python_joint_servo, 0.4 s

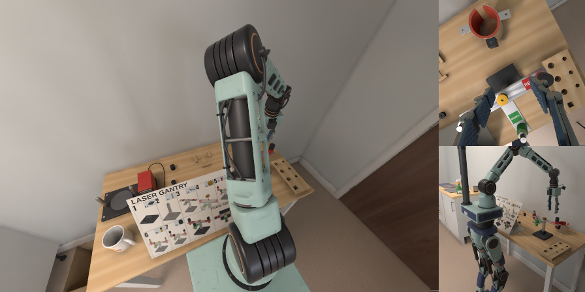R joints 3 36 -49 102 39 52 -54, 440 -319 254, 12 -3 -99, -26 -97 0, 69. Torso joints 447. Base. Camera -5 105 785, 65 -27 -71, -38 -93 0
arm.servo_j([0.051, 0.633, -0.858, 1.781, 0.681, 0.916, -0.938])
arm.gripper.move(0.069)
torso.move(0.447)
base.move(0.000, 0.000, 0.000)

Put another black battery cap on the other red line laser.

arm.servo_j([-0.203, 0.621, -0.839, 1.886, 0.688, 0.808, -0.727])
arm.gripper.move(0.068)
